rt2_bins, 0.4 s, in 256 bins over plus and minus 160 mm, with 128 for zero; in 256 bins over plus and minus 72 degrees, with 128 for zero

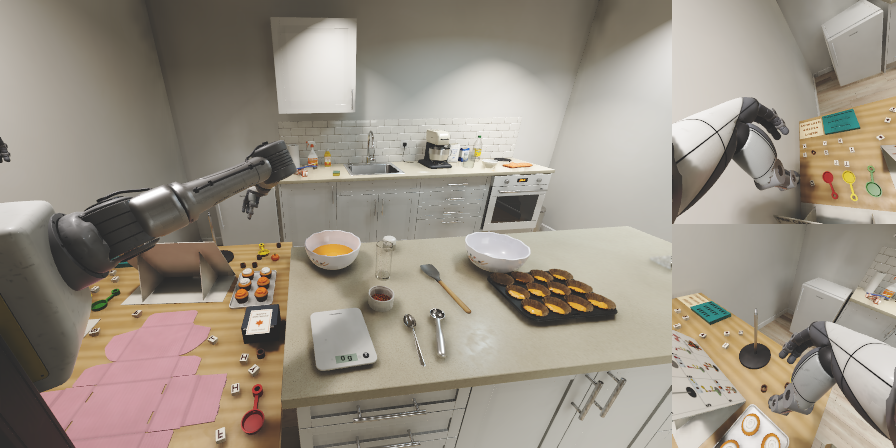R 657 -588 320, 4 39 -92, 99 -10 0, 62, tips 12 12 134, 26 89 135, 7 90 135, -11 43 71. L 803 134 609, 0 0 -100, -100 0 0, 61, tips 12 -12 134, 26 -89 135, 7 -90 135, -11 -43 71. Base. Camera -532 -347 779, 79 -46 -41, -51 -86 -1

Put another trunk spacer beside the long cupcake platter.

0 128 128 128 128 128 128 104 128 128 128 128 128 128 128 128 128 128 128 128 128 128 128 128 128 128 104 128 128 128 128 128 128 128 128 128 128 128 128 117 157 121
